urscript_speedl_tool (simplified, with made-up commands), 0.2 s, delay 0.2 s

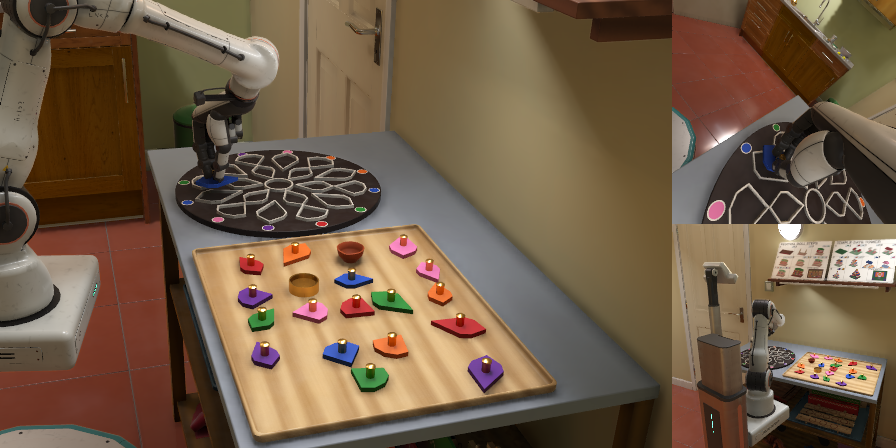R -234 712 1729, 0 100 0, -58 0 81, 4, tips 22 52 176, 34 76 178, 9 79 178, -14 61 80, -31 60 72. Base. Camera 789, 1 43 90, 100 -2 0

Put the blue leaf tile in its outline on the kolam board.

speedl(in_tool([0.003, 0.001, 0.001, 0.00, 0.00, 0.00]), a=5)
rq_move(255)
set_thumb([-0.006, -0.013, 0.005])
set_index([0.000, 0.000, 0.000])
set_middle([0.000, 0.000, 0.000])
set_ring([0.000, 0.000, 0.000])
set_little([-0.001, -0.003, 0.009])
set_base([0.000, 0.000, 0.00])
